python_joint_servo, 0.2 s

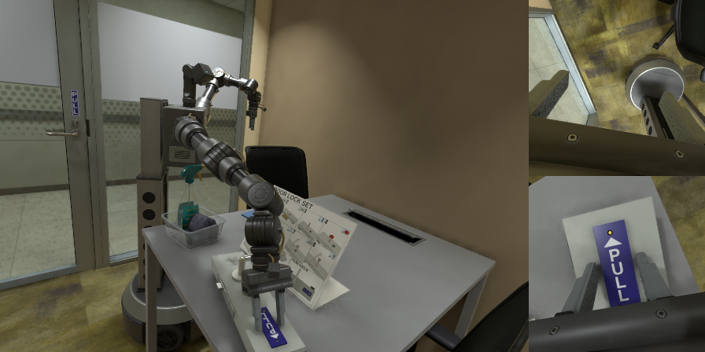R joints 81 70 -127 20 -46 25 -44, 342 -943 826, 11 -39 -92, -96 -27 0, 46. L joints -15 138 18 106 -70 43 129, 426 467 1132, 0 0 -100, 0 -100 0, 110. Torso joints 678. Base. Camera 199 -1449 1313, 18 95 -26, 98 -15 10
right.servo_j([1.410, 1.219, -2.210, 0.345, -0.800, 0.436, -0.769])
right.gripper.move(0.046)
left.servo_j([-0.267, 2.417, 0.315, 1.854, -1.219, 0.746, 2.250])
left.gripper.move(0.110)
torso.move(0.678)
base.move(0.000, 0.000, 0.000)

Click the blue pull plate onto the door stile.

right.servo_j([1.407, 1.216, -2.215, 0.340, -0.798, 0.443, -0.766])
right.gripper.move(0.052)
left.servo_j([-0.268, 2.417, 0.316, 1.856, -1.219, 0.745, 2.252])
